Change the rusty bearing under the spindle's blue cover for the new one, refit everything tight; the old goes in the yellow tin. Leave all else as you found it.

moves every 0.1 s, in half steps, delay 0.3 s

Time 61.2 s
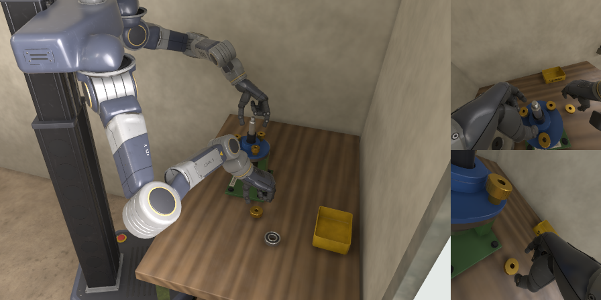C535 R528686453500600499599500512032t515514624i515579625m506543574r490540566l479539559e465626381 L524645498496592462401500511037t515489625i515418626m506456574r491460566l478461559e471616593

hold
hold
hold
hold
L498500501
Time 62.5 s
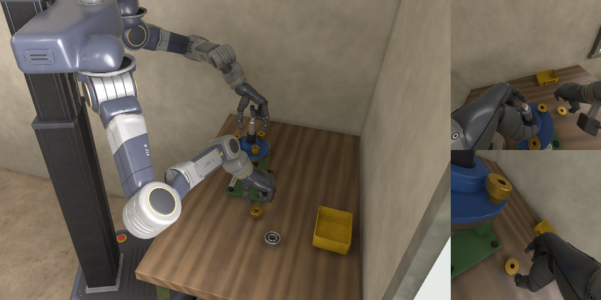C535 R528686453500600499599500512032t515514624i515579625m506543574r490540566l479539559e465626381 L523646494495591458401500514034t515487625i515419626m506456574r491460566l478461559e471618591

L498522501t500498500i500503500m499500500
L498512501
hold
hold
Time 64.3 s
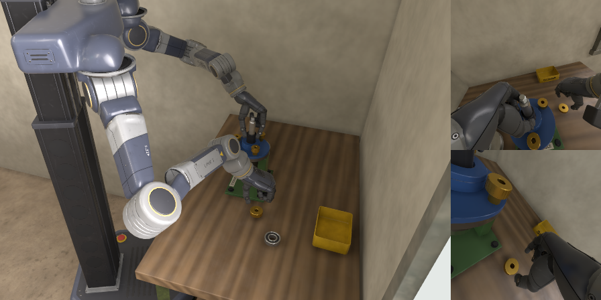C535 R528686453500600499599500512032t515514624i515579625m506543574r490540566l479539559e465626381 L523653494495591458401500514013t515474624i515436626m507456572r491460563l479461557e468623591

Lm500500497r499500497l501499498
L496488501
L496472501m500500497r500499498l500500498e511480503
L496456501e516472503
L496450501t501479494m500500497r500499498l500499498e517470501
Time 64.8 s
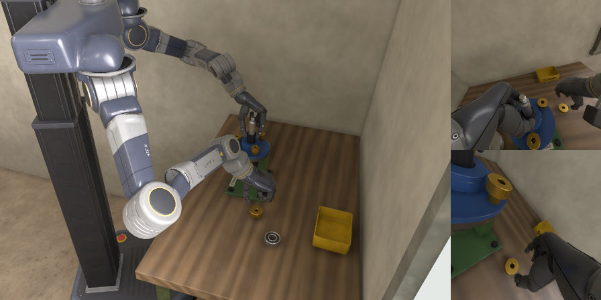C535 R528686453500600499599500512032t515514624i515579625m506543574r490540566l479539559e465626381 L523653494495591458401501514013t515474624i515436626m507456568r490460559l479460554e468623591

L496448501e516472499
L496448501e516472499
L496450501m499499499r500498499l500499499e516472497
L496450501e516470497
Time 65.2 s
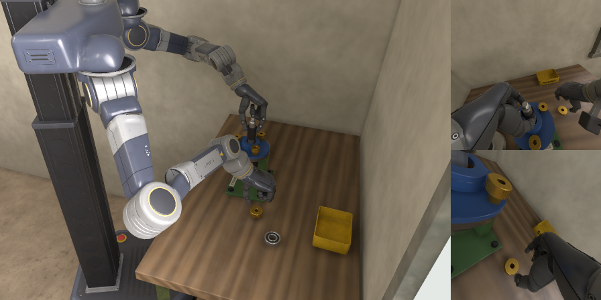C535 R528686453500600499599500512032t515514624i515579625m506543574r490540566l479539559e465626381 L523645494495591458401500513013t515474624i515436626m507456565r490459557l479459552e471618591

L496448501e514470498
L496448501e514470498
L492460509
L486478523
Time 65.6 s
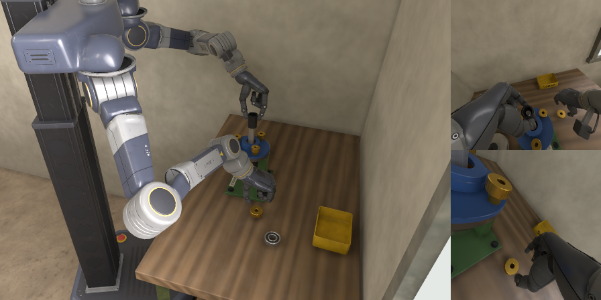C535 R528686453500600499599500512032t515514624i515579625m506543574r490540566l479539559e465626381 L523635494495591458401500514013t514474624i515436626m506455563r490458556l478458551e474612591

L479512540
L470552551
L465576555t504479493e419554542
L465582555e409552537
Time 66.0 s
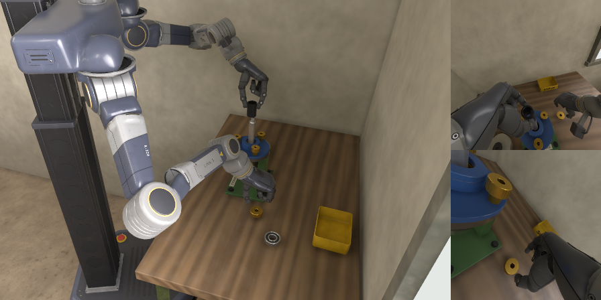C535 R528686453500600499599500512032t515514624i515579625m506543574r490540566l479539559e465626381 L522626496495591458401500514014t514474624i515436626m506455563r490457556l478458551e475607593

L467584555e405552530
L468586550e404548520
L470590545e407542512
L473592540e414532506
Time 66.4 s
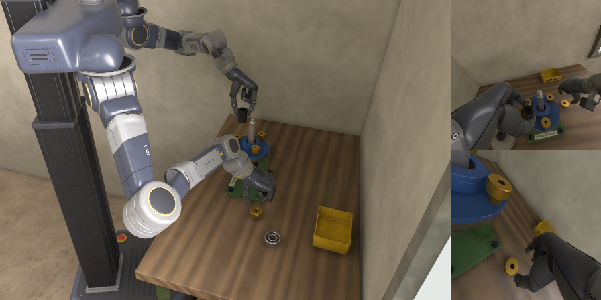C535 R528686453500600499599500512032t515514624i515579625m506543574r490540566l479539559e465626381 L515641508495591458401501514014t515474624i515436626m506455563r490457556l478458551e458618601

L477596534e427526500
L480598529e439522494
L483596526e452516494
L485588526
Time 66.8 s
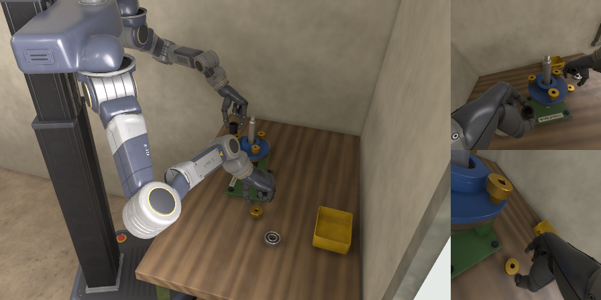C535 R528686453500600499599500512032t515514624i515579625m506543574r490540566l479539559e465626381 L509662519495590458401501514014t516474624i515436626m506455563r490457556l478458551e436628605

L486572521
L490552516
L492530509
L495512504
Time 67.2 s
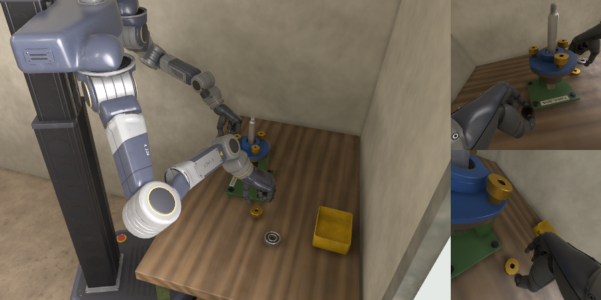C535 R528686453500600499599500512032t515514624i515579625m506543574r490540566l479539559e465626381 L505683525495590458401501514014t516474624i515436626m506455563r490457556l478458551e425632604

L498500501
hold
hold
hold
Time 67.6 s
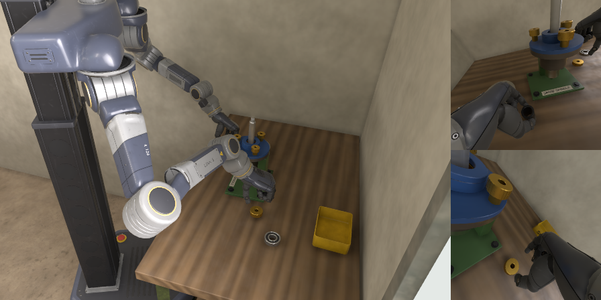C535 R528686453500600499599500512032t515514624i515579625m506543574r490540566l479539559e465626381 L504691527495590458401501514014t516474624i515436626m506455563r490457556l478458551e422633603

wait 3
L500500500t501479494
L500504500501500502500
L497508499
L497508499
L498508501
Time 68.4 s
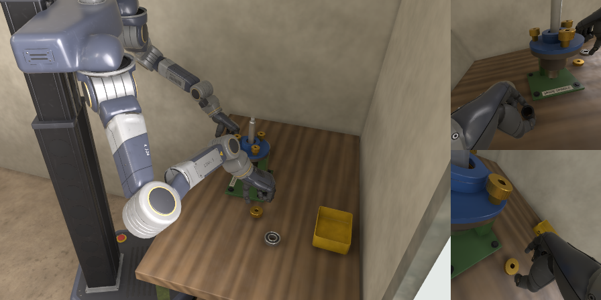C535 R528686453500600499599500512032t515514624i515579625m506543574r490540566l479539559e465626381 L504691527495591458401501513014t516474624i515436626m506455563r490457556l478458551e422633603

L498508501
L497508499
L497510499
L498508501
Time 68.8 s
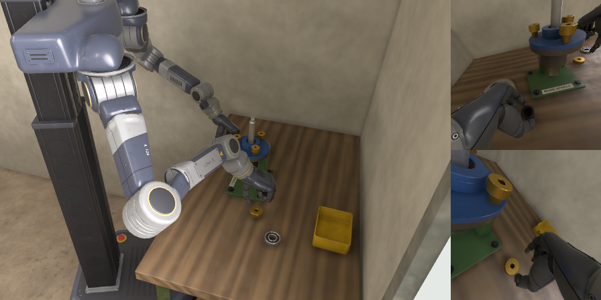C535 R528686453500600499599500512032t515514624i515579625m506543574r490540566l479539559e465626381 L504694527494591458401500513014t515474624i515436626m506455563r490457556l478458551e423633603

L498498501500500500500
hold
hold
hold
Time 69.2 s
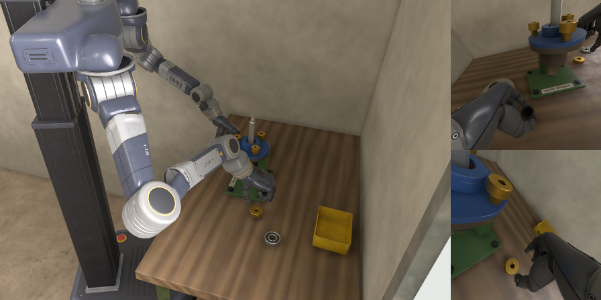C535 R528686453500600499599500512032t515514624i515579625m506543574r490540566l479539559e465626381 L504694527494590458401500513014t515475624i515437626m506455563r490457556l478458551e423634603

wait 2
R500498485 Lt502481495i503519493
R503498470 Lt501492499i501508498
R503500457 L498500501501500502500t500501500i500499500
R504500453 L498496501t500502500i500498500
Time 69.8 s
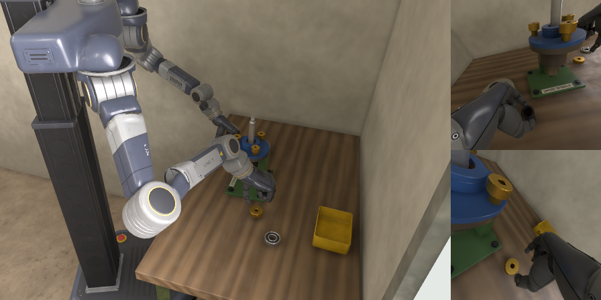C535 R528686453500600499599500512032t515514624i515579625m506543574r490540566l479539559e465626381 L504694527494590458401500513014t515475624i515437626m506455563r490457556l478458551e422634603

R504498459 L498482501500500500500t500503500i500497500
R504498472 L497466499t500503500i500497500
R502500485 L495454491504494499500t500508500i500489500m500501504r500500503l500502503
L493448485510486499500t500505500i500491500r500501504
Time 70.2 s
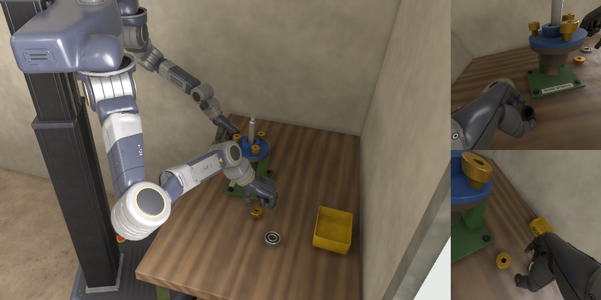C535 R529686445500600499599500512032t515514624i515579625m506543574r490540566l479539559e460622376 L504694527493591458401499513017t515477624i515435626m506455563r490457556l478458551e423633603

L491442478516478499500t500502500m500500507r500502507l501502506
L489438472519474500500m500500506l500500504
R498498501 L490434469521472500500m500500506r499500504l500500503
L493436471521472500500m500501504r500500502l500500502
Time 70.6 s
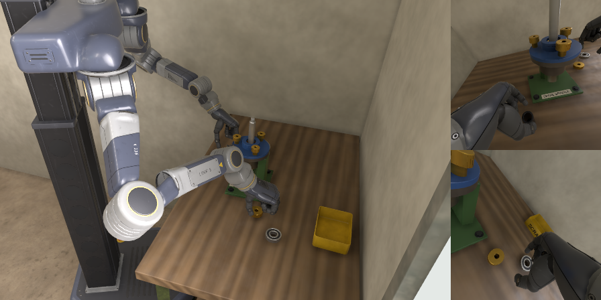C535 R530686441500600499599500512032t515514624i515579625m506543574r490540566l479539559e458621375 L503685525496592461400499509027t515483624i515426626m506456566r490458558l478460553e421636601

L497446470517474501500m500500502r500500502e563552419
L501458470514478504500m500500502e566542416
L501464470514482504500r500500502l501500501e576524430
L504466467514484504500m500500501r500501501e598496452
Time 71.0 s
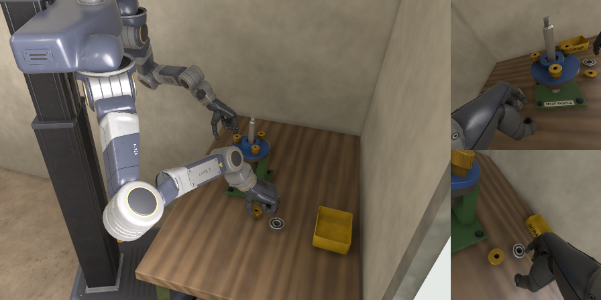C535 R530686441500600499599500512032t515514624i515579625m506543574r490540566l479539559e458621375 L502671520503597475401500488027t515482624i515424626m506456573r490459564l478460557e428648588

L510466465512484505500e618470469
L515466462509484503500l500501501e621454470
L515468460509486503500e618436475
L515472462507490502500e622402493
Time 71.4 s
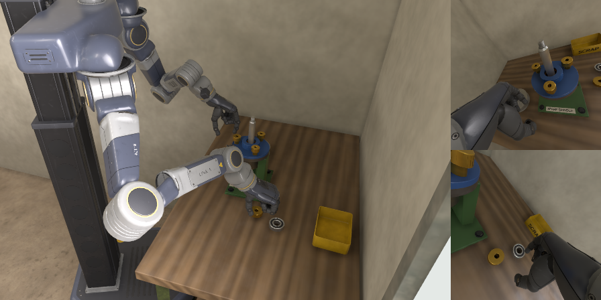C535 R530686441500600499599500512032t515514624i515579625m506543574r490540566l479539559e458621375 L503662513503599486404499472027t515482624i515424626m506457574r490459566l479460559e445653573

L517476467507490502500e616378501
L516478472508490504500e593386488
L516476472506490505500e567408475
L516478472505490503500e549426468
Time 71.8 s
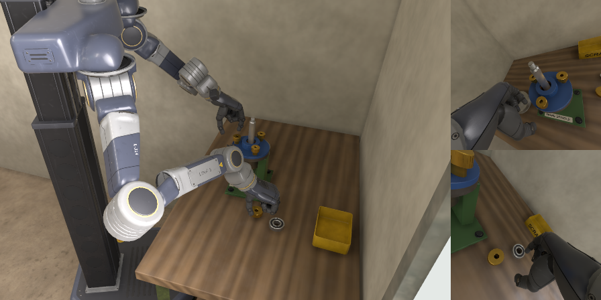C535 R530686441500600499599500512032t515514624i515579625m506543574r490540566l479539559e458621375 L507655505502600493407500462027t515482624i515424626m506457574r490460566l479461559e472638568

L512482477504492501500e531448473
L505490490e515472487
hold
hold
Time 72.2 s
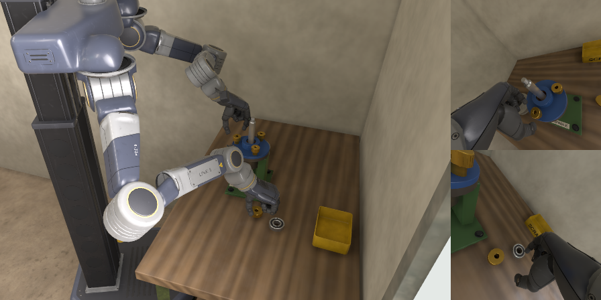C535 R530686441500600499599500512032t515514624i515579625m506543574r490540566l479539559e458621375 L511651499500600499411500455027t515482624i515424626m506457574r490460566l479461559e489616562

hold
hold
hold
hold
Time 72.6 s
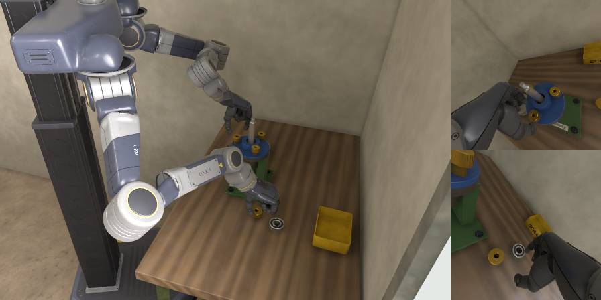C535 R530686441500600499599500512032t515514624i515579625m506543574r490540566l479539559e458621375 L512650497500600500412500453027t515482624i515424626m506457574r490460566l479461559e490613561

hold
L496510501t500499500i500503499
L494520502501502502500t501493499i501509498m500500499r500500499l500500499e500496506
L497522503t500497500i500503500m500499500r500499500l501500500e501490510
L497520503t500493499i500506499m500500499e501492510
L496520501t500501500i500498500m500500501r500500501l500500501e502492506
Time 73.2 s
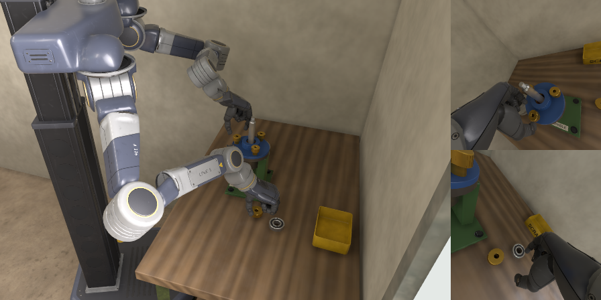C535 R530686441500600499599500512032t515514624i515579625m506543574r490540566l479539559e458621375 L512651497500600500412500453027t515482624i515425626m506457574r490460566l479461559e490613561

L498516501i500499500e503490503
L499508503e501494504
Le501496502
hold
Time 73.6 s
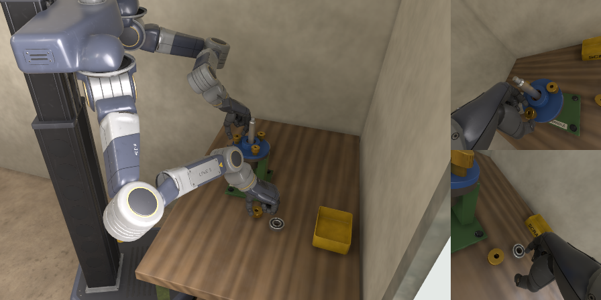C535 R530686441500600499599500512032t515514624i515579625m506543574r490540566l479539559e458621375 L511656497499600500411499454018t515476624i516431625m506457574r490459566l479461559e491611562

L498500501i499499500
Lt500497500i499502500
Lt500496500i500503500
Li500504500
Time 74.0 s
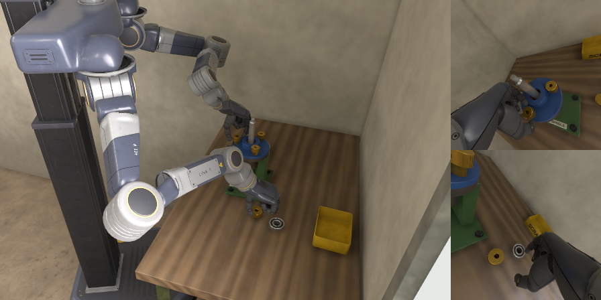C535 R530686441500600499599500512032t515514624i515579625m506543574r490540566l479539559e458621375 L511657497499600500411500454021t515479624i515428625m506457574r490460566l478461560e491610562

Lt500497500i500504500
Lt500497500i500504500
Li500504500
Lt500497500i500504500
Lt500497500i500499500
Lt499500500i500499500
